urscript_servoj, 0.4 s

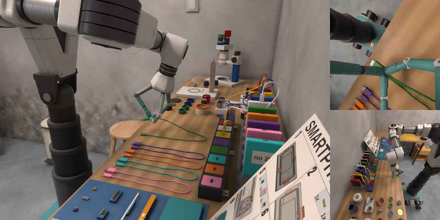R joints 87 23 -103 119 98 -77 96, 344 30 36, -34 0 -94, 94 -3 -34, 2, tips 0 -7 165, 6 2 168, -8 3 167. Torso joints 377. Base. Camera 611 -766 409, -23 90 -36, 97 25 -1
servoj([1.5109, 0.3969, -1.8034, 2.0772, 1.7167, -1.3415, 1.6704])
rq_move(252)
set_thumb([0.000, -0.007, 0.165])
set_index([0.006, 0.002, 0.168])
set_middle([-0.008, 0.003, 0.167])
set_torso([0.377])
set_base([0.000, 0.000, 0.0000])

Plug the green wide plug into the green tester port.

servoj([1.5841, 0.4682, -1.8045, 2.1621, 1.6029, -1.3472, 1.7137])
rq_move(255)
set_thumb([0.000, -0.001, 0.162])
set_index([-0.007, -0.004, 0.160])
set_middle([0.004, -0.002, 0.160])
